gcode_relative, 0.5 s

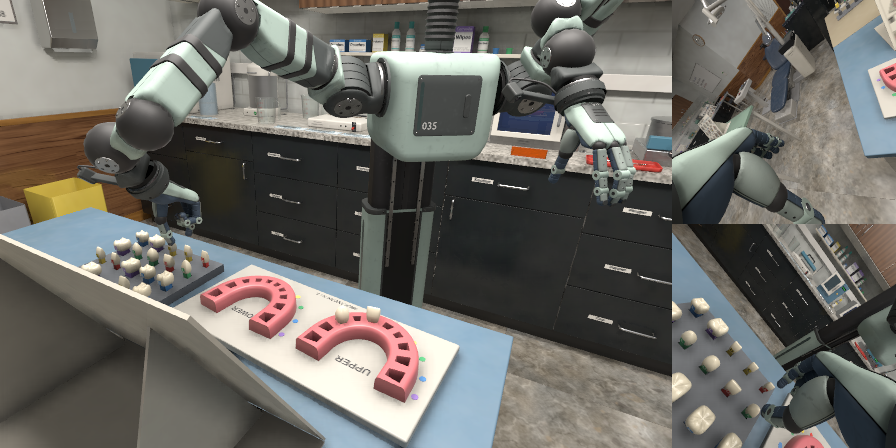R 256 -552 98, -1 0 -100, -77 63 1, 15, tips 13 20 104, 13 59 105, 5 36 62, -9 34 56. L 472 45 230, 0 0 -100, -100 0 0, 81, tips 13 10 103, 18 -89 104, 3 -89 105, -11 -90 102. Base. Camera 933 -408 395, -90 19 -39, 20 98 2

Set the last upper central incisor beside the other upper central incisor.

T1 G91 G1 X-17.8 Y-25.4 Z-20.8 A-0.3 B-0.4 C-0.6 S14.6
